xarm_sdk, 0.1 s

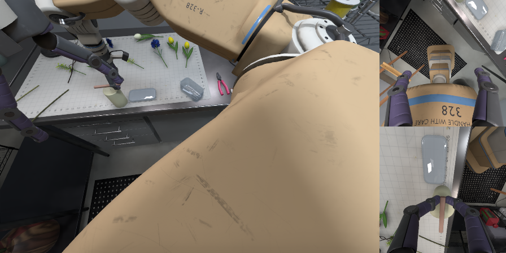R 541 -180 121, 5 5 -100, -72 70 0, 5, tips 0 -11 146, 0 11 146. L 281 -41 355, 0 0 -100, 0 -100 0, 126, tips 0 75 146, 0 -74 147. Camera 56 -50 532, 26 -35 -90, -79 -61 0
right.set_servo_cartesian([540.6, -180.4, 121.0, -179.9, 4.0, -134.3])
right.set_gripper_position(36)
right.move_thumb(0.0, -11.1, 145.8)
right.move_index(0.0, 10.8, 146.2)
left.set_servo_cartesian([281.2, -41.2, 355.2, -179.9, 0.1, -0.1])
left.set_gripper_position(850)
left.move_thumb(0.0, 74.6, 146.0)
left.move_index(0.0, -74.1, 146.5)

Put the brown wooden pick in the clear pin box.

right.set_servo_cartesian([540.8, -180.4, 125.6, -179.9, 3.9, -134.3])
right.set_gripper_position(0)
right.move_thumb(0.0, 1.1, 140.5)
right.move_index(0.0, -8.1, 137.1)
left.set_servo_cartesian([281.3, -41.3, 355.1, -180.0, 0.0, -0.1])
